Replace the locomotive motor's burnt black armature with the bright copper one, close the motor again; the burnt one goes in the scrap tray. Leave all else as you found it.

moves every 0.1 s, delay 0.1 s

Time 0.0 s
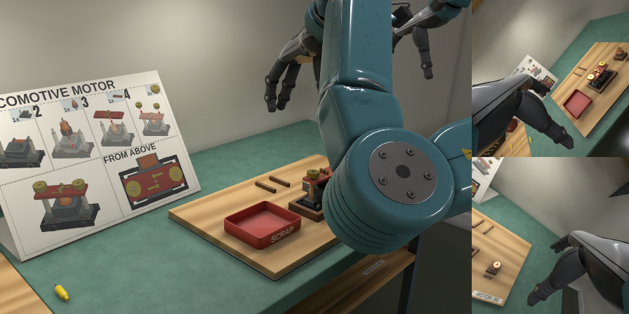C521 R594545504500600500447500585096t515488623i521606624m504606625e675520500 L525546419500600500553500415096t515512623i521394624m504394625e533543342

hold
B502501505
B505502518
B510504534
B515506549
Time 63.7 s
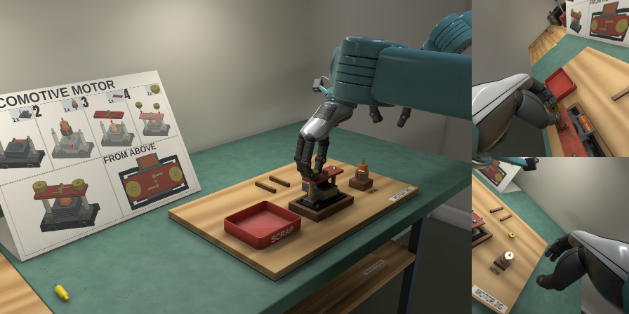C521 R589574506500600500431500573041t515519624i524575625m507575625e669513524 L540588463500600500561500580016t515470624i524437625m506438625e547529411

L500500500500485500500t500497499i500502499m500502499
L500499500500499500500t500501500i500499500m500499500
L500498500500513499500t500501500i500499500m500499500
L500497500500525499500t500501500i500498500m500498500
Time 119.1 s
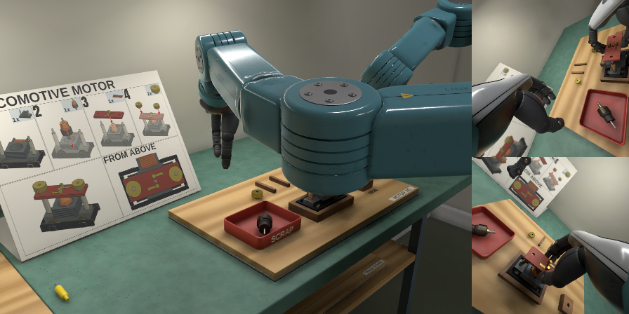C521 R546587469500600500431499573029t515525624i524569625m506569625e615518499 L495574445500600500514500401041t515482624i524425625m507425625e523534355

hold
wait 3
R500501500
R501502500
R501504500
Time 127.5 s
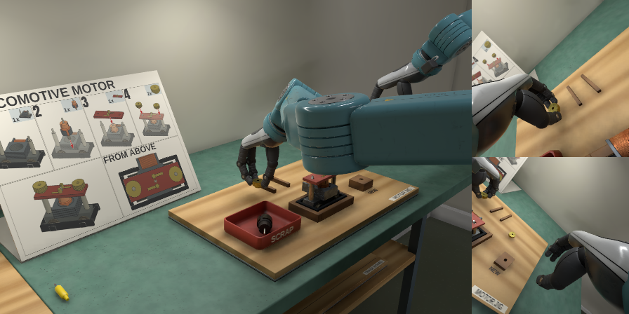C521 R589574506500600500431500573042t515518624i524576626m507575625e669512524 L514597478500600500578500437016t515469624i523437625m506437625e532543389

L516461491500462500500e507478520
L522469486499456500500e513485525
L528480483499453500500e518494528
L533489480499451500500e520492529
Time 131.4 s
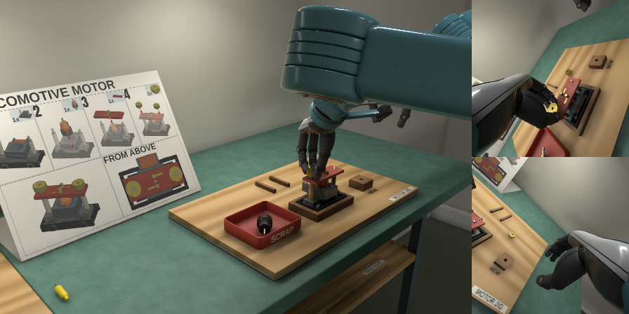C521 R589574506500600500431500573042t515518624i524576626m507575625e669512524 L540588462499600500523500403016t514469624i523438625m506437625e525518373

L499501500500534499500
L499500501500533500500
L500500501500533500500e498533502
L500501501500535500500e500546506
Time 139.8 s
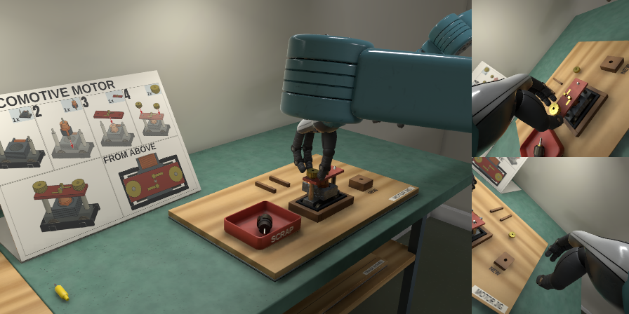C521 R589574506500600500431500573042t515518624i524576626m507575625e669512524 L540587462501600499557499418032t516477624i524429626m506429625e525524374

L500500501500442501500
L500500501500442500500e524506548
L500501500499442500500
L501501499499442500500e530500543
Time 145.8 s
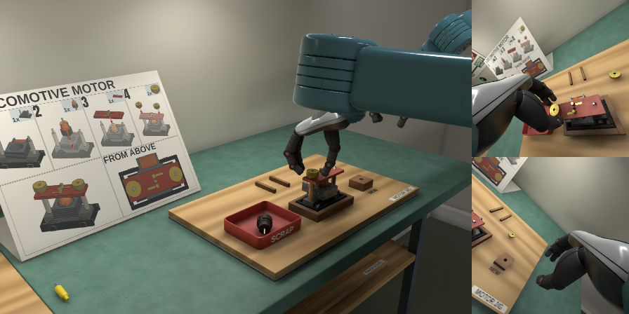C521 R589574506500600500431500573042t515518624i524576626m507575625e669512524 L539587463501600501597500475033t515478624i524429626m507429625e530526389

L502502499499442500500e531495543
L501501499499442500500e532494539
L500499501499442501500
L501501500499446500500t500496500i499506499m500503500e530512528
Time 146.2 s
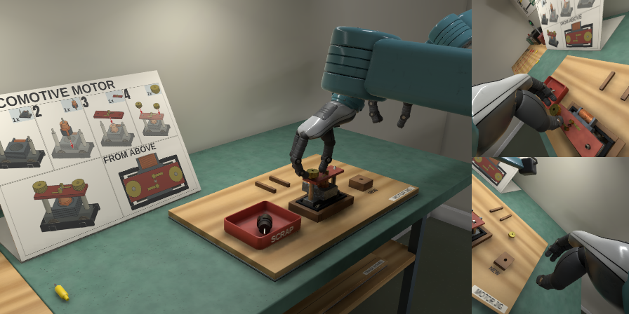C521 R589574506500600500431500573042t515518624i524576626m507575625e669512524 L539587463500600500582500558033t515478624i524429626m507429625e543526406

L501503499500457500500t500495500i499507499m500504500e524505521
L500502500500471500500i500506500m500504501e518499514
L500500500500486500500t500496500i500504500m500504500
L500500500500496500500t500497500i500503500m500505500
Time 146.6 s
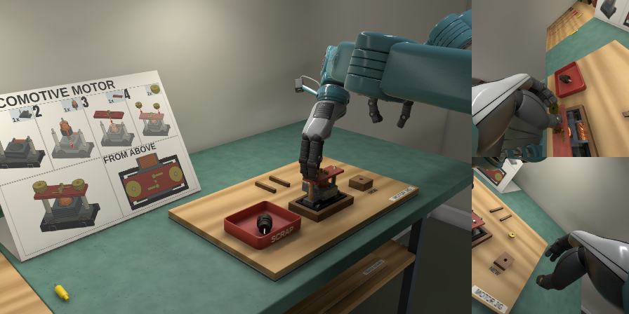C521 R589574506500600500431500573042t515518624i524576626m507575625e669512524 L540588463500600500537500593022t515473624i524436625m507434625e554528417

Lt500497500i500501500
Lt500499500i500501500m500501500
L500501500500504500500t500492498i499505499m500503499
L500501500500514500500t501485495i499509497m499506497
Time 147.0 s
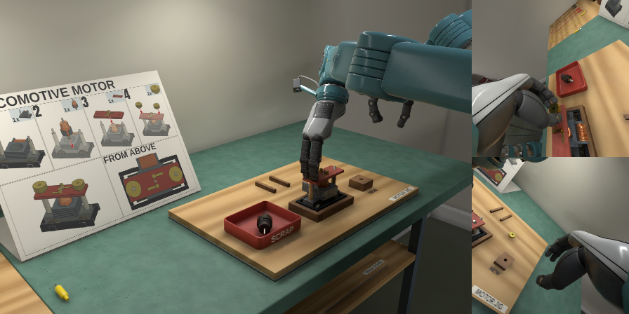C521 R589574506500600500431500573042t515518624i524576626m507575625e669512524 L540588463500600500537500593020t515472624i524436626m507436625e554529417

L500501500500528500500t501482494i499510497m499508496e484499487
L500501500500543500500t501482495i498511497m500509497e475500478
L499500500501553500500m500508497e471491474
L499500500500556500500
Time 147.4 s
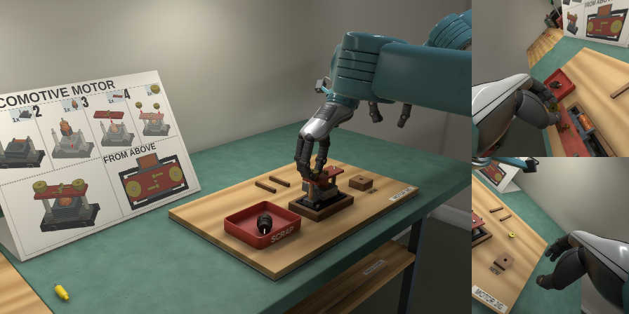C521 R589574506500600500431500573042t515518624i524576626m507575625e669512524 L540588463500600500577500564017t516470624i524438625m506438625e547528411

L500501500500557500500t501482494
L500501500500557499500
L500501500500557499500
L500501500499558500500e477491457
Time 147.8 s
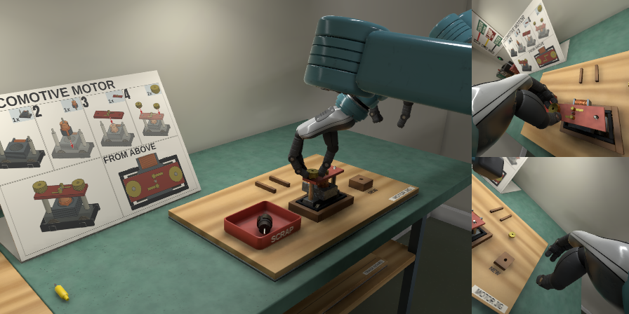C521 R589574506500600500431500573042t515518624i524576626m507575625e669512524 L540588463500600500596500473017t515470624i523438626m506438625e532521392

L500501500500558500500
L500501500500557499500e483497456
L500501500500554499500
L500501500500546499500e494496477
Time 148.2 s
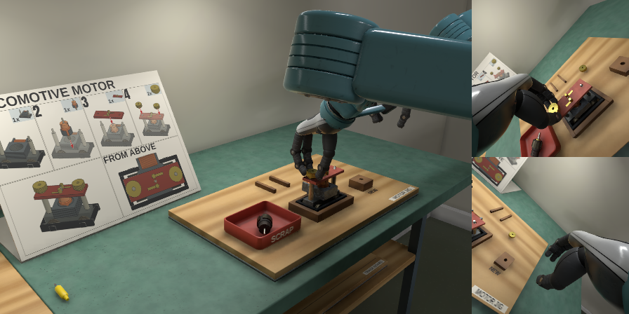C521 R589574506500600500431500573042t515518624i524576626m507575625e669512524 L540588463500600500552500415016t515470624i523438626m506438625e527520378

L500501500500539499500
L500501500500535500500
L500501500500534500500
L500501501500533500500e498520500
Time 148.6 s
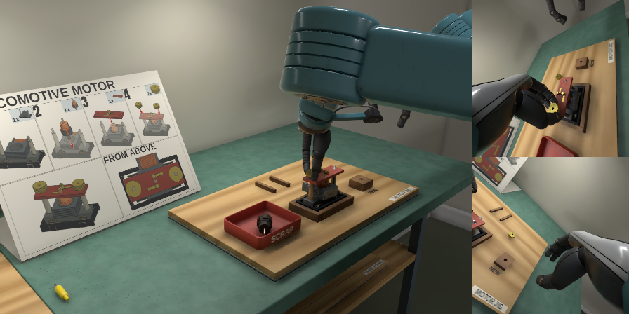C521 R589574506500600500431500573042t515518624i524576626m507575625e669512524 L540588462500600500497500400016t515470624i523438626m506438625e525518371

L500501501500533500500e498535501
L500500501500537500500e502545508
L500501500500544500500e508546521
L500501500500549500500
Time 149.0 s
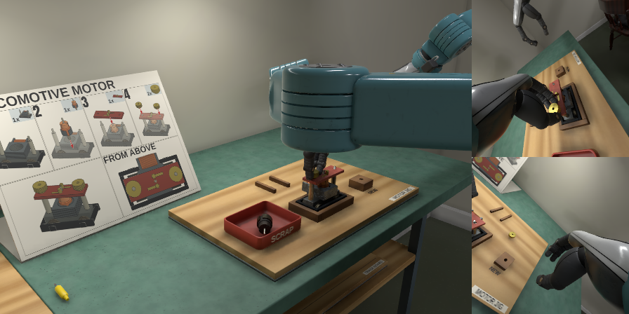C521 R589574506500600500431500573042t515518624i524576626m507575625e669512524 L540588463500600500446500416017t515470624i523438626m506438625e524531372

L500501500499554500500
L500501500499554500500
L501501500500545500500e525493550
L501500500500532501500t501487496i499507497m500505498
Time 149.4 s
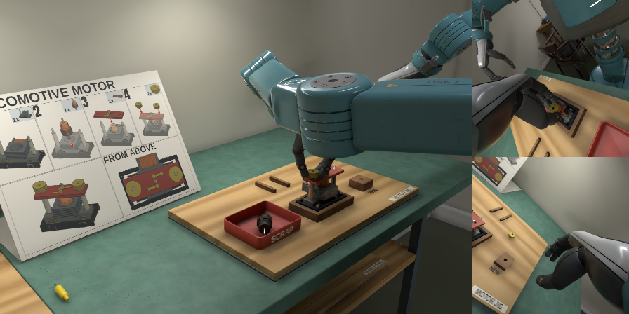C521 R589574506500600500431500573042t515518624i524576626m507575625e669512524 L540588463501600501403501476017t516470624i523438626m506438625e532539390

L501500500499517501500t500496499i500502499m500501499
L501499500499502501500t500501500i500499500m500499500
L500498500499487501500i500499500m500498500
L500498500499474501500t499501500i500498500m500498500
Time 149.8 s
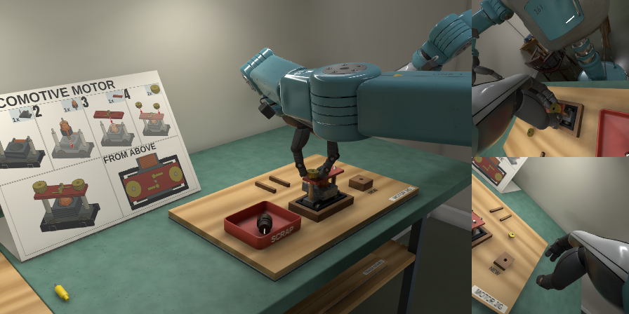C521 R589574506500600500431500573042t515518624i524576626m507575625e669512524 L540588463500600501401500488020t516473624i524437626m506437625e536537397

L499498499499459500500t500501500i500497500m500497500e475501456
L499499499500449500500t500505500i500492500m500494500
L500499499500447500500t500506500i500494500m500494501
L501500499501450499500t500503500e486483461
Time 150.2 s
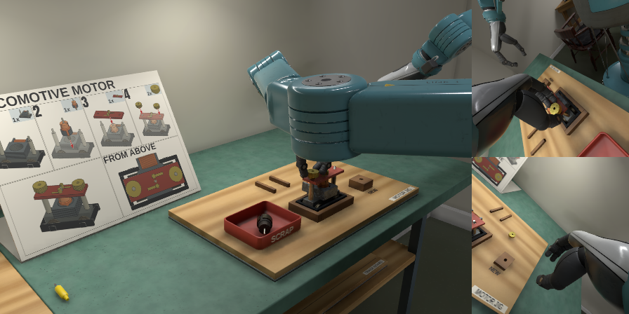C521 R589574506500600500431500573042t515518624i524576626m507575625e669512524 L539588463499600499431499428031t515477624i524430625m506431625e526537377

L501500500501455499500
L500499500501460500500
L500500500501462500500m500499500
L500500500500461500500e499496495
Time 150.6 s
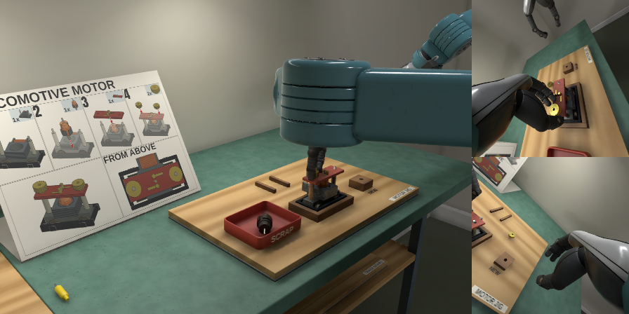C521 R589574506500600500431500573042t515518624i524576626m507575625e669512524 L540588463499600500486500401033t515477624i524429625m506429625e524528369

L500500500500459499500
L500500500500457500500
L500500501500452500500
L499500501500445500500
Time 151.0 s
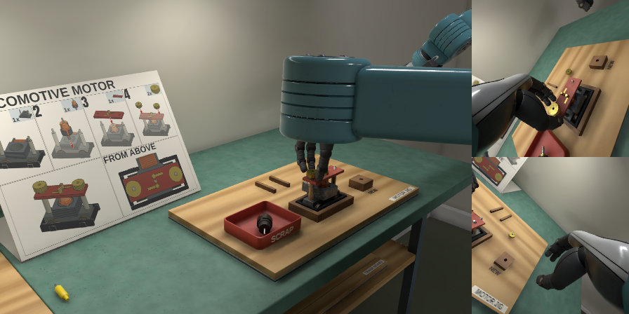C521 R589574506500600500431500573042t515518624i524576626m507575625e669512524 L540588462500600499540499408033t515477624i524429625m506429625e524529371

L499499501500442501500e514503542
L500499501500442501500
L500500500500442501500e523506547
L501501499499442500500e527498547
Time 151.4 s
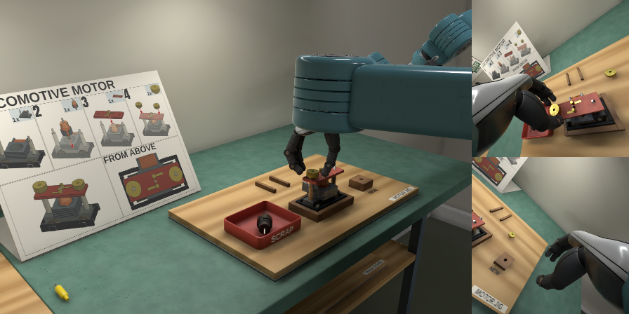C521 R589574506500600500431500573042t515518624i524576626m507575625e669512524 L540587463501600501595500469033t515477624i524429625m506429625e529531387

L501501499498442500500e531482546
L500500500499442500500e533479542
L500498501500442501500
L500500500499444501500t500498500i500502500m500502500e531510530
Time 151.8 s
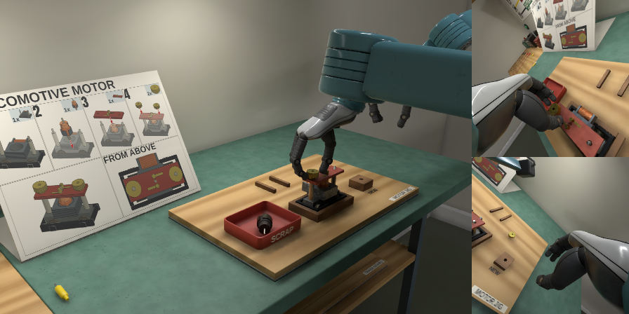C521 R589574506500600500431500573042t515518624i524576626m507575625e669512524 L539588463500600501585499552033t515477624i524429625m506429625e541526405

L501502499499453500500t500495500i500505500m500505500e527506523
L500502500500466500500i500505500m500505500e521500517
L500500500500482500500t500496500i500505500m500505500
L500500500500494500500t500496500i500505500m500505500
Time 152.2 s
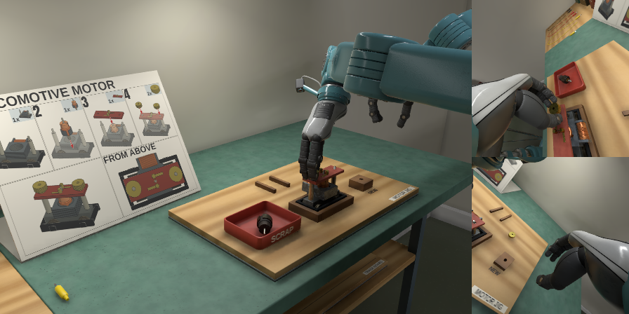C521 R589574506500600500431500573042t515518624i524576626m507575625e669512524 L540588463500600500539500592024t516473624i524434625m506434625e553529416

Lt500496500
Lt500496499i500502499m500502499
L500501500500502500500t501490497i499505498m500504498
L500502500500511500500t501484494i499508497m500507496
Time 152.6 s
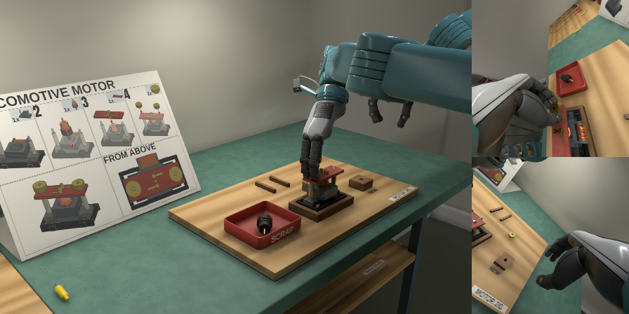C521 R589574506500600500431500573042t515518624i524576626m507575625e669512524 L540588463500600500537500593019t516471624i524436625m506437625e554529417

L500501500500523500500t501484495e486498489
L499501500500538500500t501484495i498510497m500508497e477501480
L499501500500551500500t501483495e473491476
L499500500500556500500
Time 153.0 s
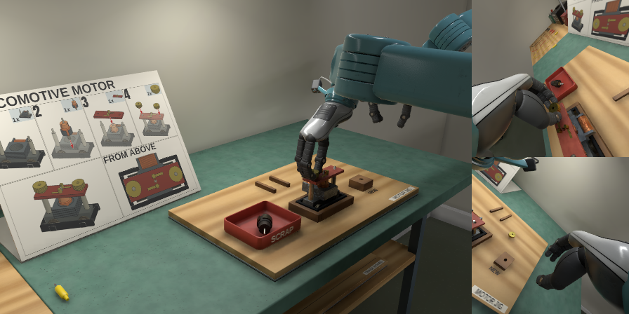C521 R589574506500600500431500573042t515518624i524576626m507575625e669512524 L540588463500600500579500561017t516470624i524437625m506438624e545527409

L500501500500557500500
L500501500500557499500t501482494
L500501500500558499500
L500501500500558500500
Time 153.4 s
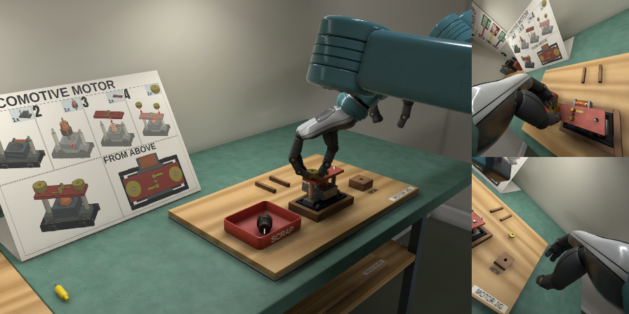C521 R589574506500600500431500573042t515518624i524576626m507575625e669512524 L540589463500600500600500490017t515470624i523437625m506438625e536522398

L500501500500557500500e479492456
L500501500500557499500
L500501500500556499500
L500501500500549499500e492497472
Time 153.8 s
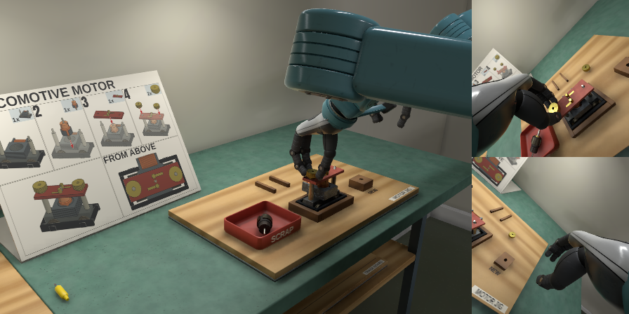C521 R589574506500600500431500573042t515518624i524576626m507575625e669512524 L540589462500600500549500413017t515469624i523437625m506438625e526520375

L501501500500541499500
L501501500500536500500
L500501501500534500500
L500501501500533500500
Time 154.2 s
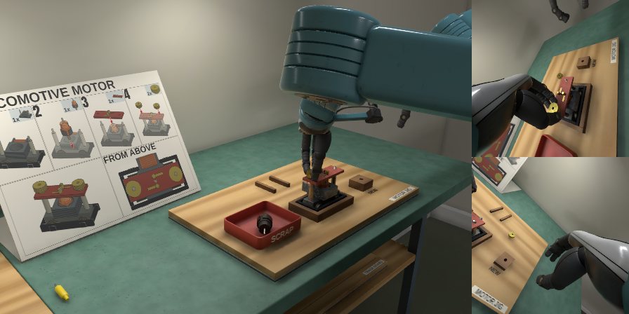C521 R589574506500600500431500573042t515518624i524576626m507575625e669512524 L540589462500600500500500400017t515469624i523437625m506438625e525518371

L501500501500533500500e498531500
L501501501500535500500e500544505
L500501501500542500500e506548517
L500501501499548500500
